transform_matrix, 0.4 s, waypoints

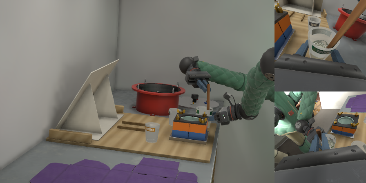R 577 -493 176, -18 91 -37, 98 19 0, 11. L 599 -449 52, 82 -47 -32, -50 -86 -1, 67. Base. Camera 1302 1445 576, -20 -96 -21, -98 19 7
right matrix: -0.073 0.981 -0.177 0.577 0.363 0.192 0.912 -0.493 0.929 0.002 -0.370 0.176; gripper: 0.011
left matrix: 0.276 -0.502 0.819 0.599 -0.166 -0.865 -0.474 -0.449 0.947 -0.005 -0.322 0.052; gripper: 0.067
base: 0.000 0.000 0.000

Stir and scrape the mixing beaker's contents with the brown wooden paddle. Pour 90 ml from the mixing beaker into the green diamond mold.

right matrix: -0.071 0.981 -0.181 0.598 0.363 0.194 0.911 -0.432 0.929 -0.001 -0.370 0.180; gripper: 0.000
left matrix: 0.279 -0.501 0.819 0.600 -0.165 -0.865 -0.473 -0.449 0.946 -0.003 -0.324 0.051; gripper: 0.064
